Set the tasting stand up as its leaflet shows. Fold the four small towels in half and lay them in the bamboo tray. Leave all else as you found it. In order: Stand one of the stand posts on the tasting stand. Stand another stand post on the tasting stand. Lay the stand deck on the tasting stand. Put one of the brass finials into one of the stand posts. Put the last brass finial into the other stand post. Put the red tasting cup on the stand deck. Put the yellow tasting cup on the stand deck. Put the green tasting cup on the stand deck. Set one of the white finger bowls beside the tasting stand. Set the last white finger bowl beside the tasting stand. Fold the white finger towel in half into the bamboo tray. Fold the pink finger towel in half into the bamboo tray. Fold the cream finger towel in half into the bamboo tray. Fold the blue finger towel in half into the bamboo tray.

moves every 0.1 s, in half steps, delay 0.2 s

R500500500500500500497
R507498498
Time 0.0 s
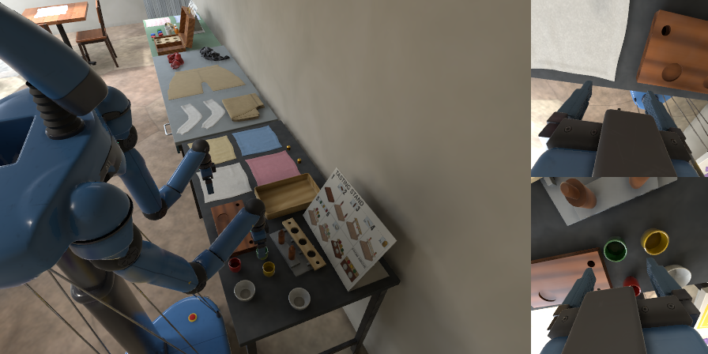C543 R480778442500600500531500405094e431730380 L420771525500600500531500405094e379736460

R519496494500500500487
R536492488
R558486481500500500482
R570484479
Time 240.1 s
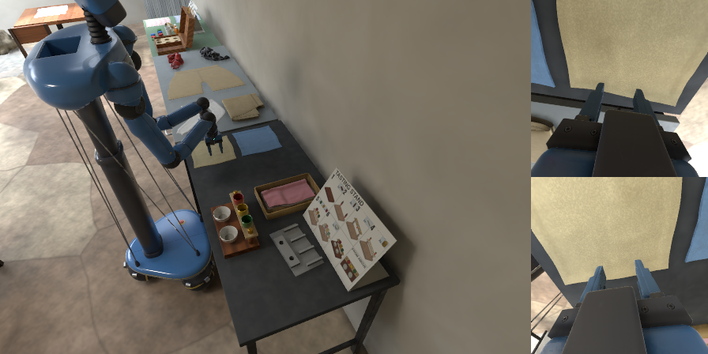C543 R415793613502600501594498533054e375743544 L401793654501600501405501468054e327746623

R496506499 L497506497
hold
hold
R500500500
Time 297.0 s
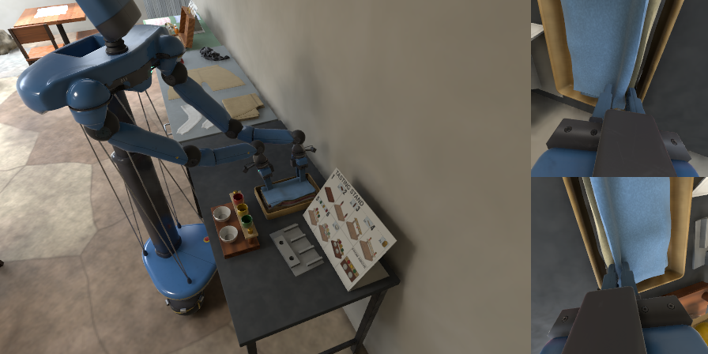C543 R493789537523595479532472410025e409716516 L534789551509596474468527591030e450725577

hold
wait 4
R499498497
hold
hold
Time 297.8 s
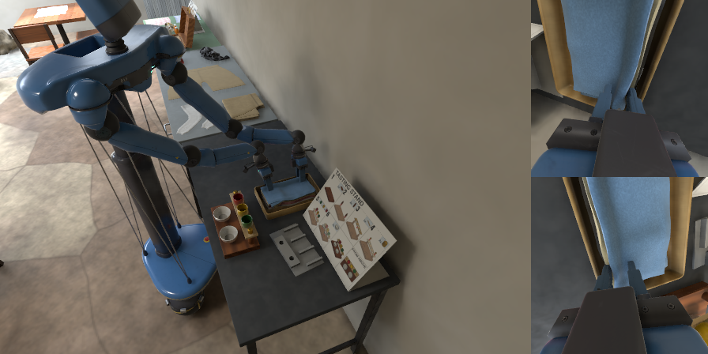C543 R493789537523595479532472410030e409717516 L534789551509596474468527591030e450725577

hold
R499496502 L500496500
R499492502 L499490502
R499484504503498499500 L499484504
R497478503 L499478504
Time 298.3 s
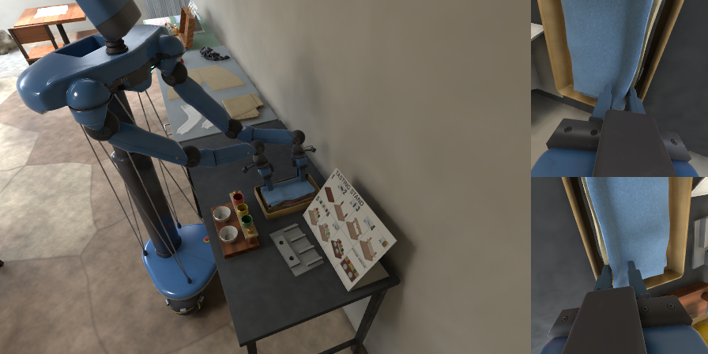C543 R493788536523595479532472410030e408717515 L534788551509596474468527591030e449725577

R497476503 L499474504502500501500
R499474504 L497474503
R499474504503500499500 L499474504
R498474506 L498474506502500501500
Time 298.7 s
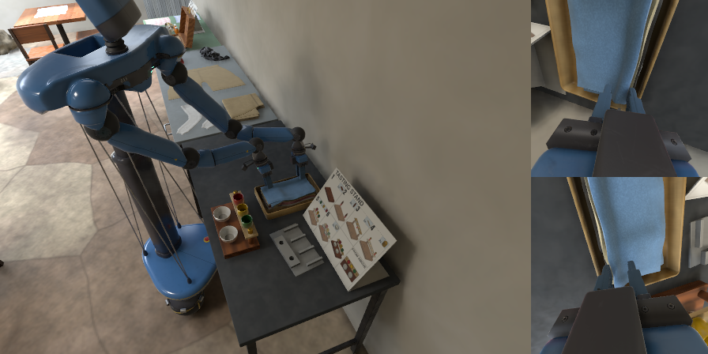C543 R493783537524595480533473409030e407719515 L534783552509596475467527591030e449725578

R499472504503500499500 L499472504
R499468504503500499500 L499470502502500501500
R499466502503500499500 L499464502504500501500
R499464502504500499500 L497462501
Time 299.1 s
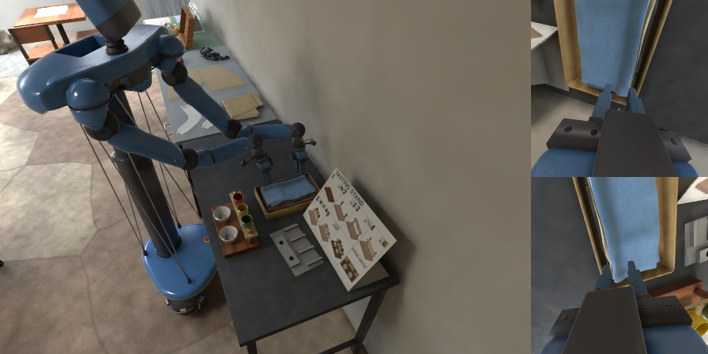C543 R492777538525595482533475409030e405720514 L533778553509597476467526591030e449725578

R500464500504500499500 L499464502504500501500
R499466502504498499500 L499468502
R499476502 L500476500501500503500
R500486500 L500484500
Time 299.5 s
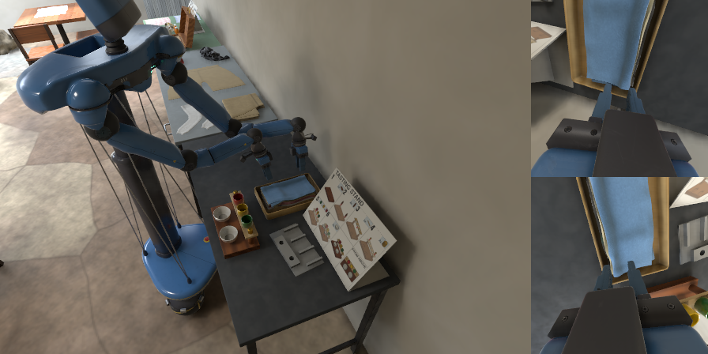C543 R492769539525596485533477408030e405721513 L533769553508597479467523592030e450724577

R500492500 L500492500502500501500
hold
R500500500501500498500
hold
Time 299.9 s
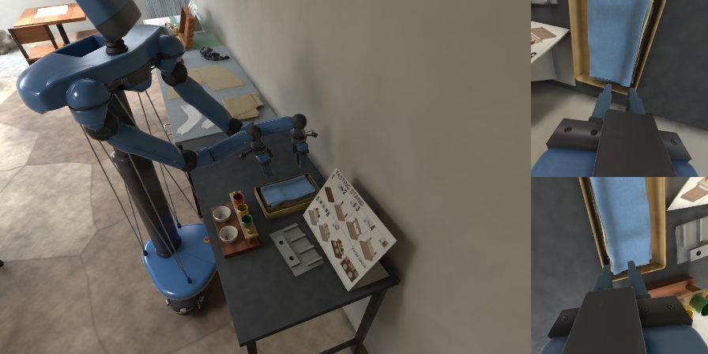C543 R492767539525596486533478408030e405721513 L533767553507598480467522592030e451723577

hold
hold
R494494500502500501503 L494494504501500498504
R490486498503500499513 L488486510500498494513
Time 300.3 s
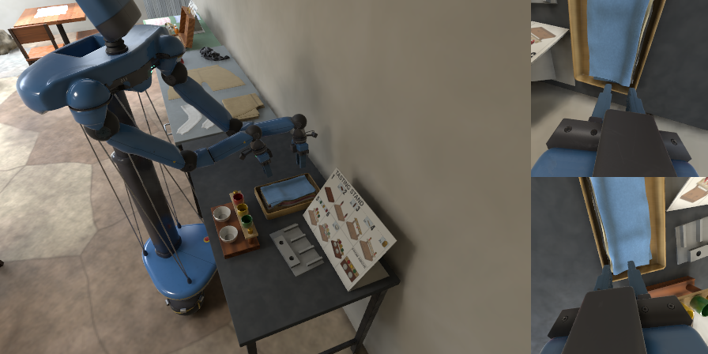C543 R492767539526596487533478408030e405721513 L533767553507598480467522592030e451723577

R483474494506498496500 L479478516502496488500
R477466494510498495523 L471472521504494484523
R473462492511498493500 L468466524504494482500
R473458492511496493511 L467464526504494482511
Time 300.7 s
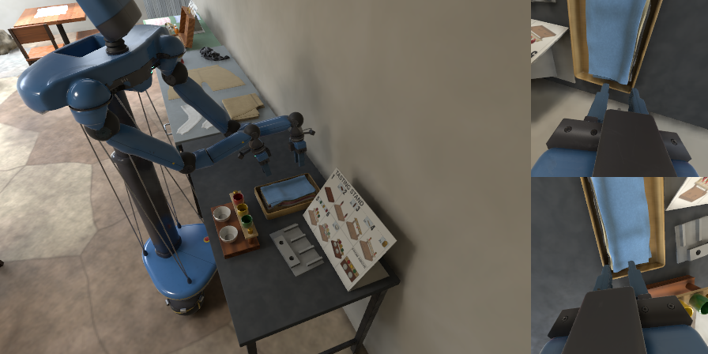C543 R490763538528596491534481408045e401725511 L530763556514597481466523591050e444729578

R473460492511496493500 L466466528504494482500
R474462490511498493512 L466468528505492481511
R472464490513498494500 L464470527505492481500
R471466492513496494511 L464470527505494481511
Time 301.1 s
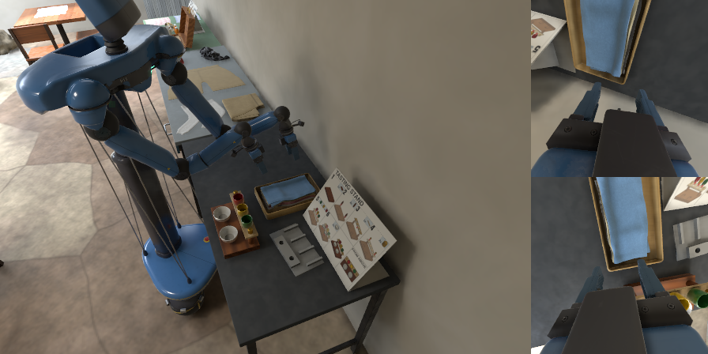C543 R483754536533594500535487407070e396730507 L523755562529595485465525590071e433736580

R471466492512496491500 L464470529505494481500
R471468492511498493506 L464472529503492480507
R475474493510498495500 L470478525504494482500
R483480494508498496500 L479484518502496488500
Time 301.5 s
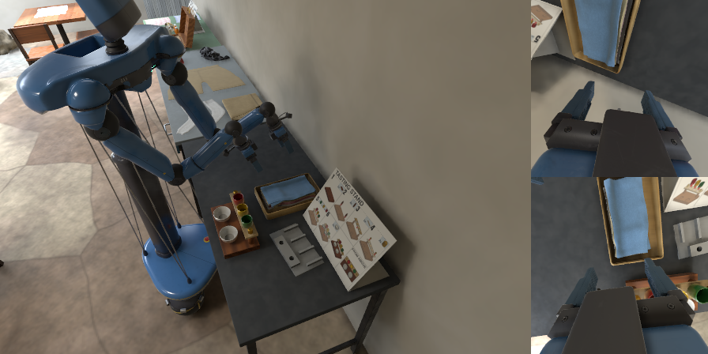C543 R477746534539592510537494407092e390734503 L514748569544589491464527589093e421741582

R491488497505498498500 L488492509502498494500
L497498503
L500500500500500500500
hold
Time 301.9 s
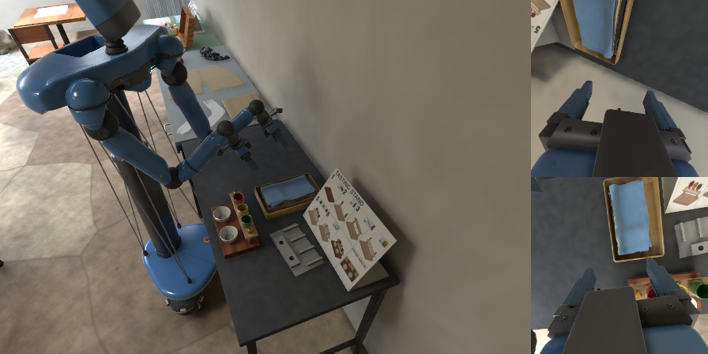C543 R474742533541590515538498408093e388735502 L510746572552585494464528589094e416743583

hold
hold
hold
hold
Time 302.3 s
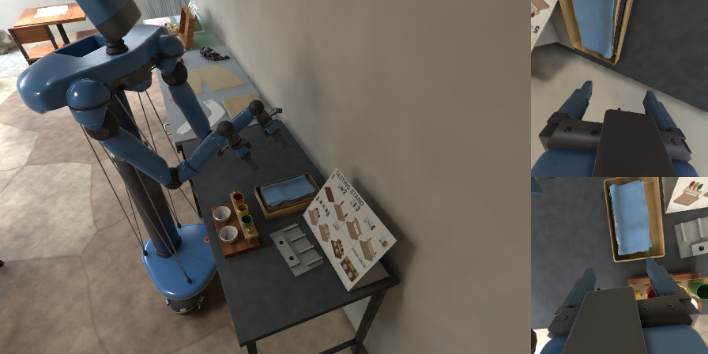C543 R474742533541590515538498408093e388735502 L510746572552585494464528589094e416743583

hold
hold
hold
hold
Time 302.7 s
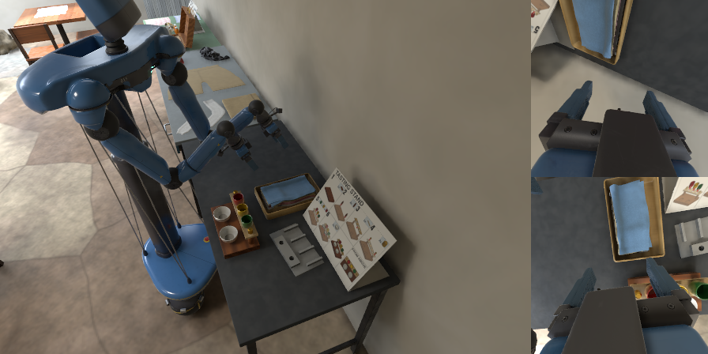C543 R474742533541590515538498408093e388735502 L510746572552585494464528589094e416743583

hold
hold
hold
hold
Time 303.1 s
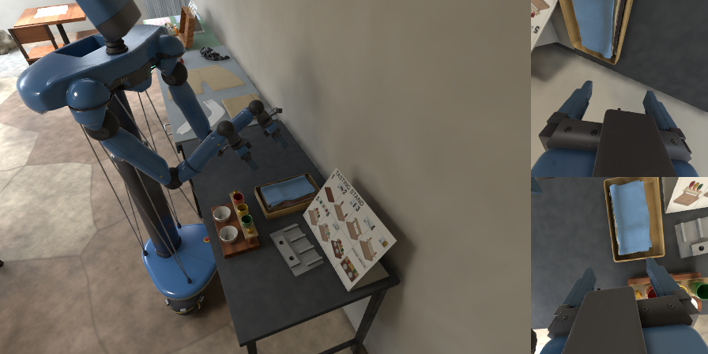C543 R474742533541590515538498408093e388735502 L510746572552585494464528589094e416743583

done
